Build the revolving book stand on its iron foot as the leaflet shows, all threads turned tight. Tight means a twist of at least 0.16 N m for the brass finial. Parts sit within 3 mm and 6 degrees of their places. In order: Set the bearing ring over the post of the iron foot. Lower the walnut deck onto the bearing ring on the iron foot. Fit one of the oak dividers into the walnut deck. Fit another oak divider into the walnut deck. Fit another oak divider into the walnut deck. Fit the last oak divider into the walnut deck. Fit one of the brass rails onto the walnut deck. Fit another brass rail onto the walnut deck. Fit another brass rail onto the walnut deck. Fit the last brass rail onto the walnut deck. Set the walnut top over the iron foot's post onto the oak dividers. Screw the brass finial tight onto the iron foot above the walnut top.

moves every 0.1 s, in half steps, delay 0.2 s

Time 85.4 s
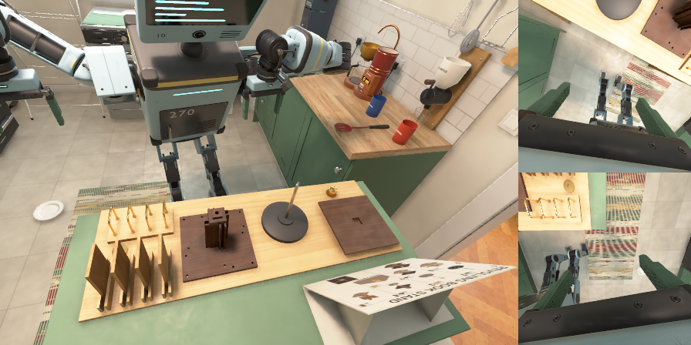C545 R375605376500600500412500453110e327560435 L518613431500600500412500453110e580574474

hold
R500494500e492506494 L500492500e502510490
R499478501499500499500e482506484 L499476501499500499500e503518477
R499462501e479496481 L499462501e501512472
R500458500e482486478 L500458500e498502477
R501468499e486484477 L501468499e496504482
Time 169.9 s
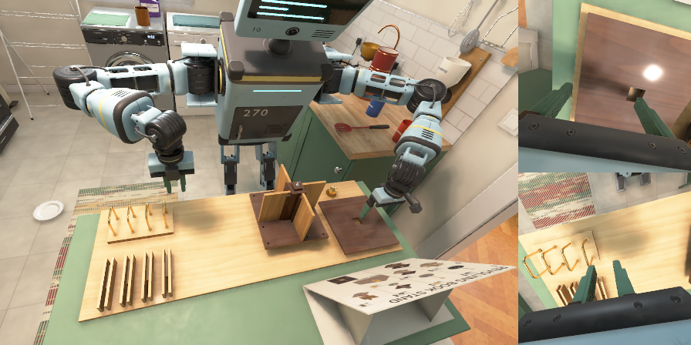C545 R456648370500600501596499526028e392593408 L632674383500600499404500474104e659587448

R479548495
R496528498
hold
hold
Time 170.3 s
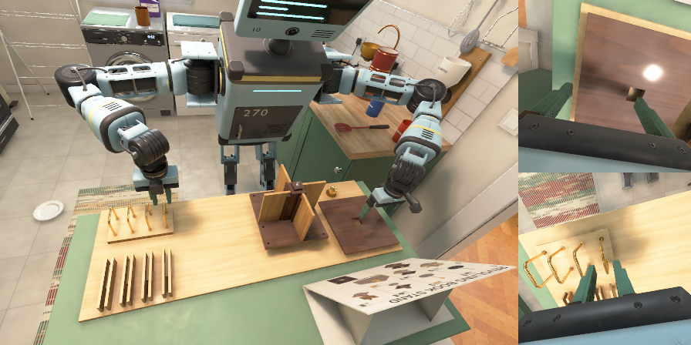C545 R447660368500600501596500526028e388596415 L632674383500600499404500474104e659587448

hold
R499518499500500500492
R499534499
R500534500
R501524501
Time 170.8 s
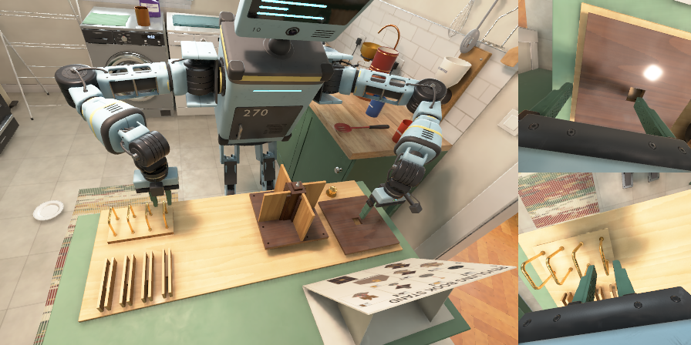C545 R447660367500600501596500526028e388597414 L632674383500600499404500474104e659587448

hold
R500502500
hold
R500500500500500500480
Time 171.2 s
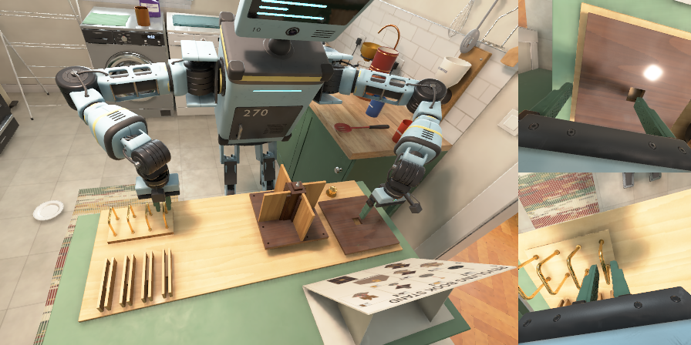C545 R447667367500600501597500526020e388598414 L632674383500600499404500474104e659587448

hold
hold
hold
hold
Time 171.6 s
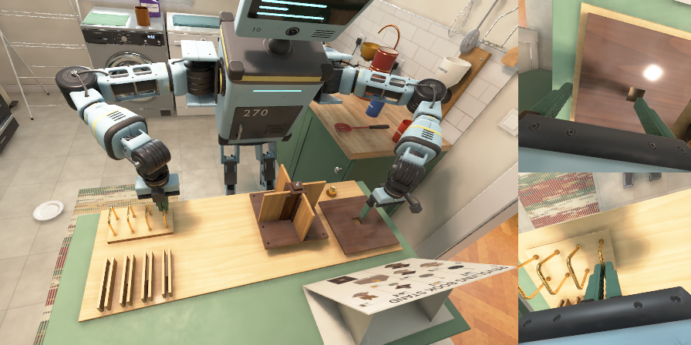C545 R447667367500600501597500526005e388598414 L632674383500600499404500474104e659587448

hold
R500488500
R501464499
R514442492
R540432481e519478462
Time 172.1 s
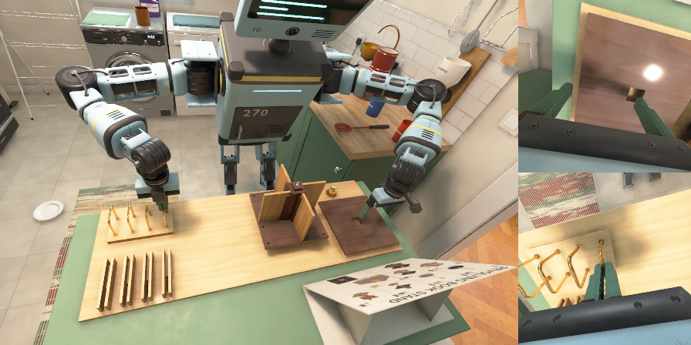C545 R447665367500600501596500526005e388598414 L632674383500600499404500474104e659587448

R564436472e535474439
R582448464e550480425
R590462464e560486421
R594472465e571480421
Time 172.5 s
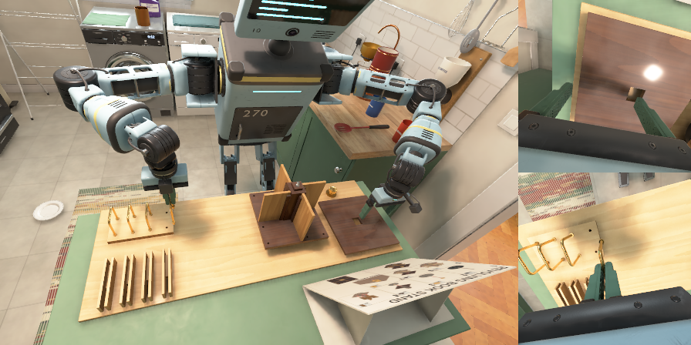C545 R457651363500600501596500526005e392594407 L632674383500600500404500474104e659587448

R597480468
R600482471
R601488478
R601492484
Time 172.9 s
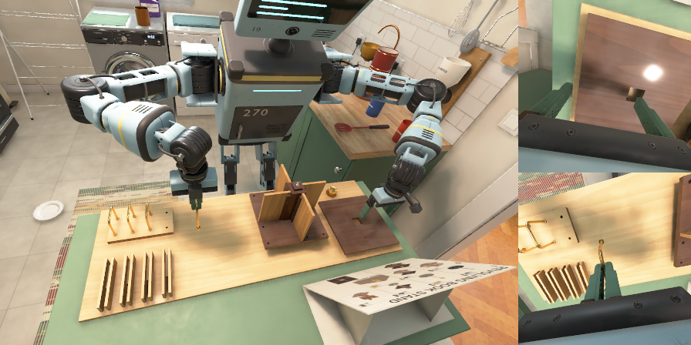C545 R478645355500600501596500526005e407590390 L632674383500600499404500474104e659587448

R604496490e589488451
R605498497
R605502503
R603510507
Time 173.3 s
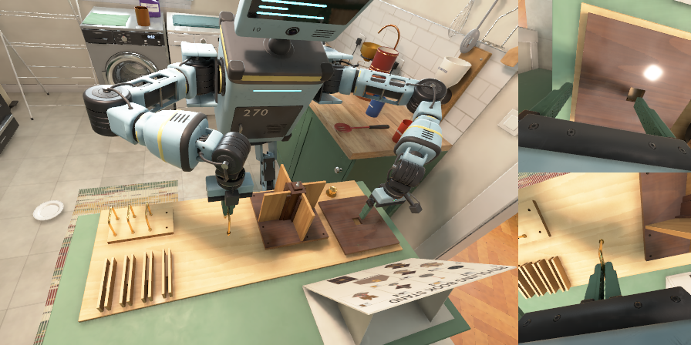C545 R500643352499600501596500526005e426588377 L632674383500600499404500474104e659587448

R599520508e588504477
R592534509e585510482
R568542507
R531538504
